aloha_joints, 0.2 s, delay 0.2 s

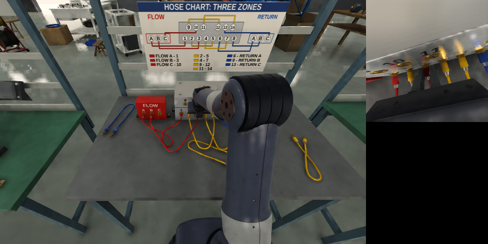R joints -9 34 82 -7 35 13, 634 73 59, 50 1 -87, 1 -100 0, 15. Torso joints 405. Base. Head 0 44. Camera 24 154 585, 72 0 -69, 0 -100 0
[-0.152, 0.595, 1.430, -0.119, 0.605, 0.226, 0.13, 0.405, 0.000, 0.000, 0.000, -0.002, 0.762]

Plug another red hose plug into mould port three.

[-0.152, 0.594, 1.430, -0.120, 0.606, 0.226, 0.23, 0.405, 0.000, 0.000, 0.000, -0.004, 0.763]
